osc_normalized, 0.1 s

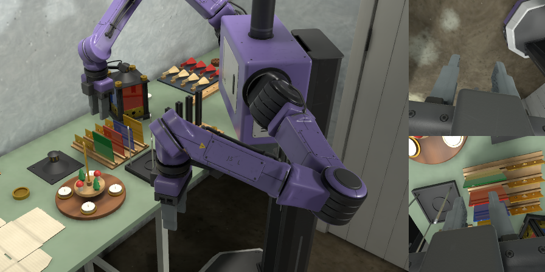R 505 -134 204, 3 2 -100, 66 -75 1, 32. L 330 430 270, 0 0 -100, -43 -90 0, 46. Base. Camera 400 1203 986, -14 -82 -55, -99 15 2

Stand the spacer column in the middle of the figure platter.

[-0.055, -0.120, 0.024, 0.006, -0.009, -0.202, 0.32, 0.000, 0.000, 0.000, 0.000, 0.000, 0.000, 0.03, 0.000, 0.000, 0.000]
